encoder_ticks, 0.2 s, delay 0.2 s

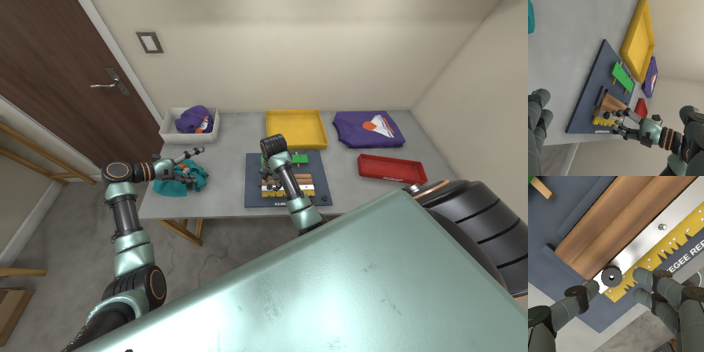R joints 8 -4 103 -4 -111 154, 450 -219 889, 0 0 -100, -91 -42 1, 34, tips 0 -26 146, 12 25 147, -12 25 147. L joints 23 0 82 58 -88 109, 577 39 1009, 17 -85 -50, 10 -49 86, 126, tips 0 75 145, 12 -74 147, -12 -74 147. Torso joints 806. Base. Camera 117 -29 1554, 48 -23 -85, -42 -91 0
2135,2003,3217,1998,791,3804,34,0,-26,146,12,25,147,-12,25,147,2310,2047,2986,2707,1043,3287,126,0,75,145,12,-74,147,-12,-74,147,806,0,0,2048

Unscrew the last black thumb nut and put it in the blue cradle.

2144,1988,3206,1983,797,3928,34,0,-26,146,12,25,147,-12,26,147,2311,2047,2985,2708,1043,3286,126,0,75,145,12,-74,147,-12,-74,147,806,0,0,2048
